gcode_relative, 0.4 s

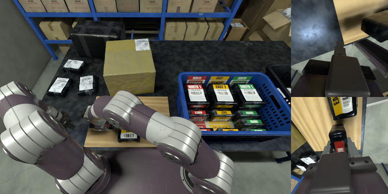R 328 230 164, 19 0 -98, -98 4 -19, 48. L 324 442 140, 0 -23 -97, -44 -87 20, 0. Base. Head 0 55. Camera 13 4 906, 57 0 -82, 0 -100 0

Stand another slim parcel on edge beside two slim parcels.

T1 G91 G1 X4.0 Y-45.9 Z21.6 A-0.1 B-3.0 C0.1 S42.7
T2 G91 G1 X0.5 Y0.4 Z-0.4
